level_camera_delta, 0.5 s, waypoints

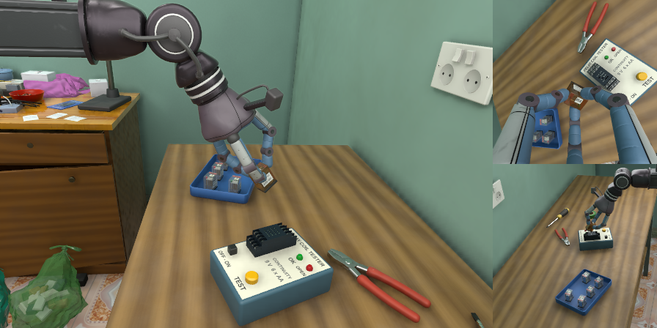R 31 237 489, 51 85 12, -70 49 -51, 21, tips 0 -18 144, 16 9 145, -16 9 145. Camera 405, 2 42 91, 100 -4 0

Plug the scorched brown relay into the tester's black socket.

R502500491506511501498t500525485i462483468m536483470
